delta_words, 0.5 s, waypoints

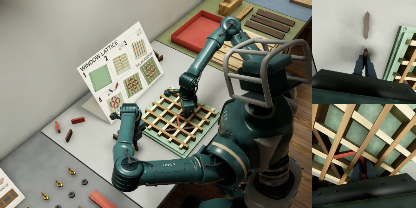R 117 1127 961, 0 100 0, -13 0 99, 15. L -111 1120 795, 0 100 0, 70 0 71, 9. Base. Camera 1161, -1 74 67, 100 1 0

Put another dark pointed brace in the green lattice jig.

R right 5 up 35 away 15 tipaway 0 L right 70 up 40 away 40 cw 10 close 9 B500500500
